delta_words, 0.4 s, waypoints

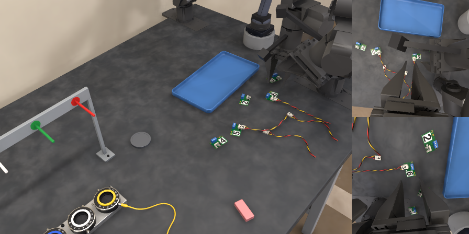R 245 606 760, -5 99 -9, -83 1 56, 38. L 235 512 703, -36 87 33, 70 2 71, 18. Camera 652, -3 69 72, 100 5 0

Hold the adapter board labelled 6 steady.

R left 1 down 3 tipaway 0 L down 1 tipaway 0
